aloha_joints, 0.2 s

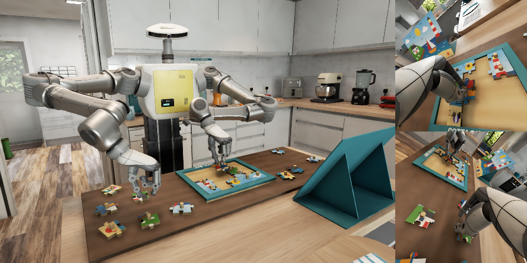R joints 62 73 -69 99 115 -51 -49, 625 -315 75, 1 0 -100, 24 97 0, 11, tips 15 32 135, 17 69 136, 7 47 80, -10 43 71. L joints 64 28 -81 126 32 -115 122, 526 9 73, 4 2 -100, -93 -36 -4, 1, tips 16 -38 135, 17 -62 136, 7 -48 73, -11 -45 65. Torso joints 768. Base. Camera 1256 -472 412, -86 45 -24, 47 88 -3
[1.115, 0.486, -1.406, 2.194, 0.567, -2.015, 2.128, 0.01, 0.016, -0.038, 0.135, 0.017, -0.062, 0.136, 0.007, -0.048, 0.073, -0.011, -0.045, 0.065, 1.075, 1.275, -1.198, 1.735, 2.001, -0.883, -0.857, 0.10, 0.015, 0.032, 0.135, 0.017, 0.069, 0.136, 0.007, 0.047, 0.080, -0.010, 0.043, 0.071, 0.768, 0.000, 0.000, 0.000]

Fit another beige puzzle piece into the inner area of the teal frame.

[1.141, 0.491, -1.450, 2.185, 0.589, -1.984, 2.176, 0.00, 0.017, -0.043, 0.133, 0.018, -0.056, 0.135, 0.007, -0.047, 0.072, -0.011, -0.045, 0.065, 1.076, 1.186, -1.129, 1.401, 2.149, -1.189, -1.273, 0.10, 0.015, 0.031, 0.135, 0.017, 0.069, 0.136, 0.007, 0.047, 0.080, -0.010, 0.043, 0.071, 0.767, 0.000, 0.000, 0.000]
